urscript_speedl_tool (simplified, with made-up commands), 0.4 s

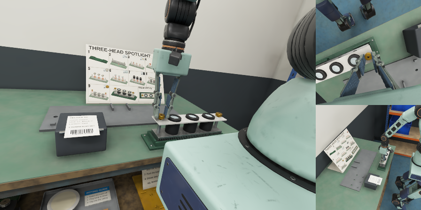R 41 178 459, 0 100 0, -96 0 -28, 22. Base. Camera 291, 5 33 94, 99 -15 0

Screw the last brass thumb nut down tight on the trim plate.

speedl(in_tool([0.001, 0.000, 0.000, 0.00, 0.02, -0.10]), a=5)
rq_move(187)
set_base([0.000, 0.000, 0.000])
